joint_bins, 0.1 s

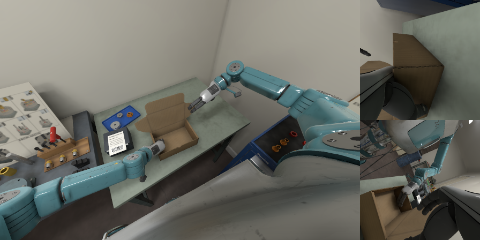R joints 44 62 -43 88 124 -73 -109, 450 -284 191, 31 36 -88, -34 91 25, 61, tips 15 9 124, 21 85 125, 4 85 125. L joints 56 19 -102 95 -7 -41 21, 439 -40 19, 67 4 -74, -8 100 -2, 4, tips 10 -36 123, 21 -54 123, 4 -56 123. Torso joints 366. Base. Head -26 52. Camera 115 -32 615, 56 -27 -79, -43 -90 0

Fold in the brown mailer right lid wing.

145 112 124 100 126 104 125 180 128 127 128 128 129 128 128 129 128 128 128 128 128 128 128 128 0 128 128 128 128 128 128 128 128 128 128 128 128 128 128 128
